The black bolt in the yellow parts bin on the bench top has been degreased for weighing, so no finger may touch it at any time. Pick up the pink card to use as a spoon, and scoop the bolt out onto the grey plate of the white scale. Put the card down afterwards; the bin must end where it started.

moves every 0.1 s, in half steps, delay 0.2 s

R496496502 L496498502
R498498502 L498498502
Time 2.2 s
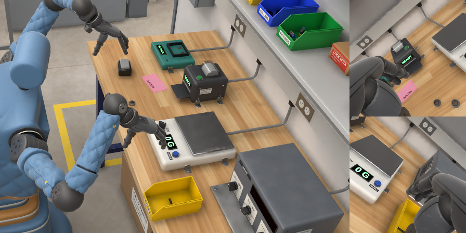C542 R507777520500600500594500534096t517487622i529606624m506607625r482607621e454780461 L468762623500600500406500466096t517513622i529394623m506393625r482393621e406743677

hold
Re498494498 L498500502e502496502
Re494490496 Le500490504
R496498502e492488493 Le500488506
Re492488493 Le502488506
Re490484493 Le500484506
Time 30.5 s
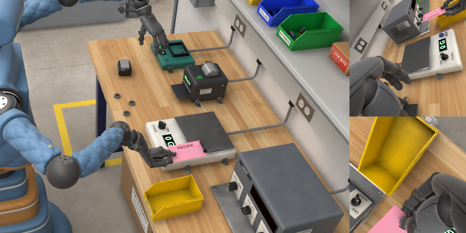C542 R535801532596506527498599484000t518542622i524556624m506553624r487551621e454753463 L506769649501600500424501565076t516500624i528407625m506407625r483407621e417740684

R513506591498498506500e552486588
R512506583495498512500
R511506571495500516500
R509510563495500520500
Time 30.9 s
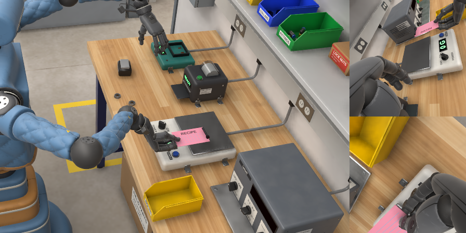C542 R539804556595512528493598482000t518542622i524556624m506553624r487551621e469749486 L506769648501600500424501565076t516500624i528407625m506407625r483407621e417740684

R508512555492498521500
R505518536492498521500
R505522518492500521500
R506516506493500520500
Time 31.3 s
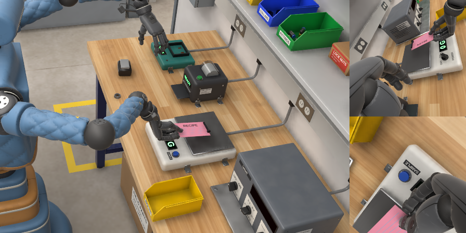C542 R541806568593526527480595478000t518542622i524556624m506553624r487551621e473748497 L506769649501600500424501565076t516500624i528407625m506407625r483407621e417740684

R506504502493500520500
R504490502492500521500
R504478502492500521500
R502472502492500521500
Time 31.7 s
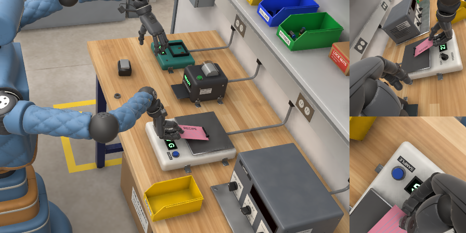C542 R543811571586544525463588472000t518542622i524556624m506553624r487551621e475748506 L506769649501600500424501565076t516500624i528407625m506407625r483407621e417740684

R500472500492500521500
R492474497493500520500
R484474495493500518500
R477470490495500514500 L496498500
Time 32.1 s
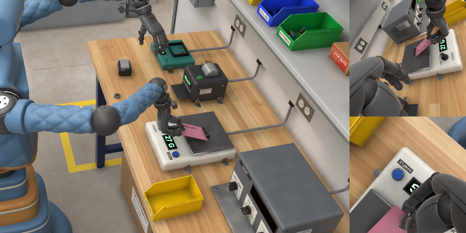C542 R543807571579558522450580467000t518542622i524556624m506553624r487551621e475747510 L506769649501600500424501565076t516500624i528407625m506407625r483407621e417740684

R471464490
R471466490
R475472490m500488493r500498499
R486482495e496486498
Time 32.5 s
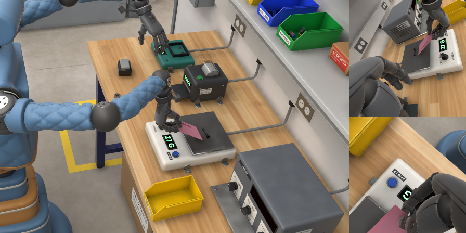C542 R539801569573566520443574464000t518542622i524556624m506553624r487551621e475743510 L506769649501600500424501565076t516500624i528407625m506407625r483407621e417740684

hold
hold
hold
hold
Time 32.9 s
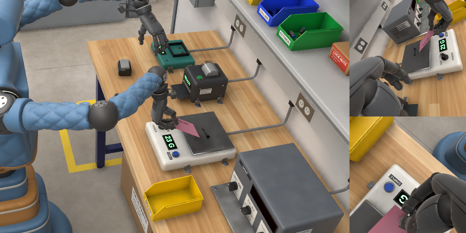C542 R536797568573566520443574464000t518542622i524556624m506553624r487551621e474740508 L506769649501600500424501565076t516500624i528407625m506407625r483407621e417740684

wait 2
R496496498
hold
R498498498
R498498500
